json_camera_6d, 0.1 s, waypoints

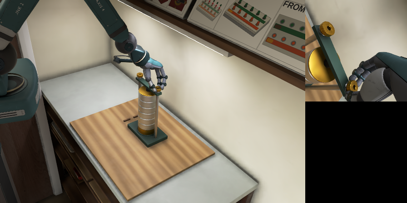R 19 -54 1191, 21 93 31, 68 -37 63, 19, tips 15 30 124, 24 64 125, 6 64 124. Base. Camera 928, 3 -82 -57
{"arm": {"position": [0.019, -0.054, 1.191], "rotation": [-0.701, -0.078, 0.709, 0.682, -0.367, 0.633], "gripper": 0.019, "thumb": [0.015, 0.030, 0.124], "index": [0.024, 0.064, 0.125], "middle": [0.006, 0.064, 0.124]}, "base": [0.000, 0.000, 0.000]}

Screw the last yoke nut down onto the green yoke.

{"arm": {"position": [0.021, -0.055, 1.190], "rotation": [-0.351, -0.516, 0.781, 0.935, -0.142, 0.326], "gripper": 0.004, "thumb": [0.018, 0.059, 0.112], "index": [0.022, 0.050, 0.120], "middle": [0.006, 0.050, 0.119]}, "base": [0.000, 0.000, 0.000]}
